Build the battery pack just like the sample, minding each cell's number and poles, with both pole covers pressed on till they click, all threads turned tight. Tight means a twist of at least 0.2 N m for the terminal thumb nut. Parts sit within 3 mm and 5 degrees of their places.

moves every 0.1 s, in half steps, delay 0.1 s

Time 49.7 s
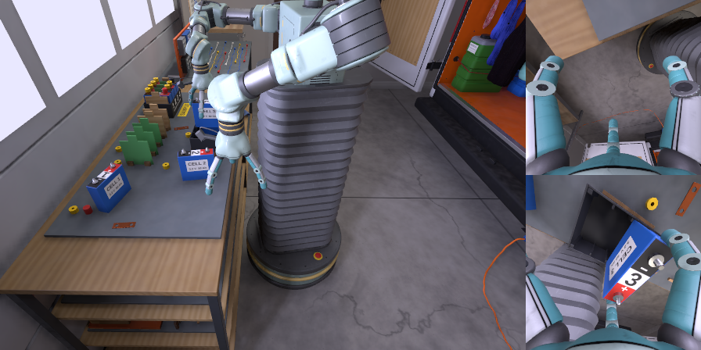C540 R440633523501600500501500600142t500388626i571536645m430535645e440558592 L480621395500600500484500599142t500582647i571459647m429459647e535526371

R503508502502500501500
R502526501
R502548501503500502500
R502558501
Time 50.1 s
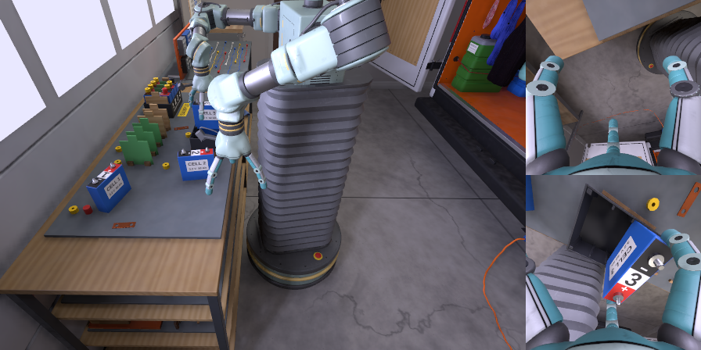C540 R440637523500600500502500600142t500388626i571536645m430535645e440561592 L480621395500600500484500599142t500582647i571459647m429459647e535526371

R502560501
R502556501
R502544501
R503530502
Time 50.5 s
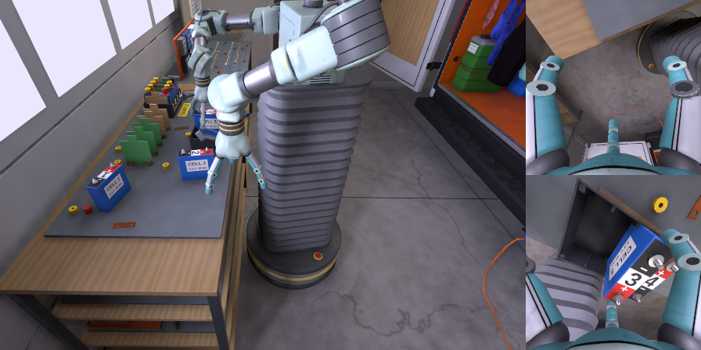C540 R440647523500600501501499600142t500388626i571536645m430535645e440567590 L480621395500600500484500599142t500582647i571459647m429459647e535526371

R503514502
hold
hold
hold
Ri512508494m488507495
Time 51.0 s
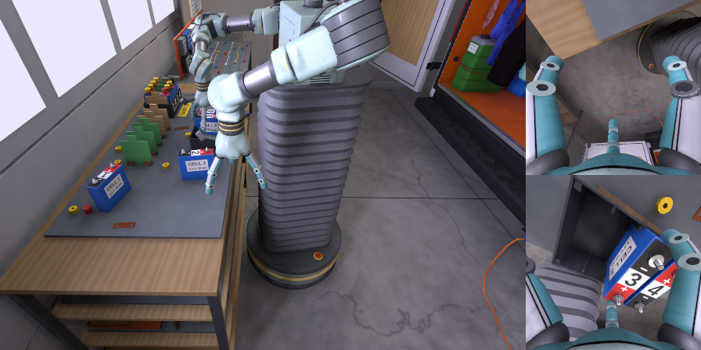C540 R440650523500600501501499600142t500388626i571536645m430535645e440569590 L480621395500600500484500599142t500582647i571459647m429459647e535526371

Ri520512488m480512488
Ri519512489m480512488
R502504504497500500500i515510490m484511489
Ri506506496m494507496
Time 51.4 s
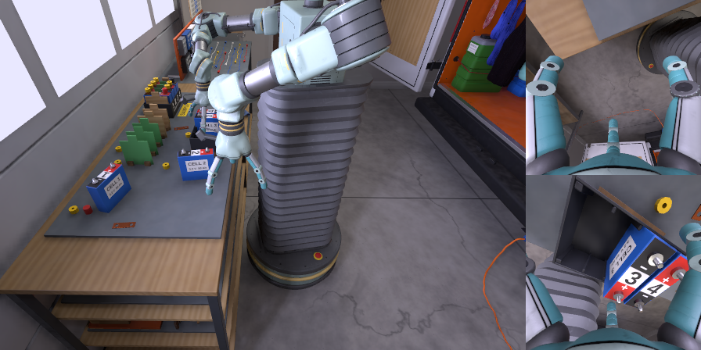C540 R440649523499600501501499600142t500388626i589548634m411547634e440569590 L480621395500600500484500599142t500582647i571459647m429459647e535526371

Ri501503500m499504500
Ri498501502m503501502
R503498502
Ri498500502m502500502
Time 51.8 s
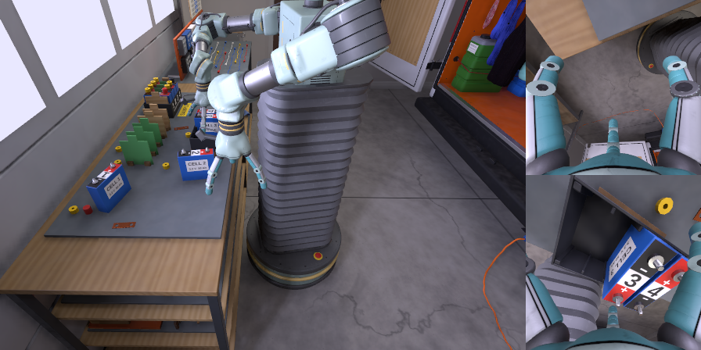C540 R440650523499600500502500600142t500388626i590551634m410551634e441569591 L480621395500600500484500599142t500582647i571459647m429459647e535526371

hold
Ri499500501
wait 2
R502480501
R502460501
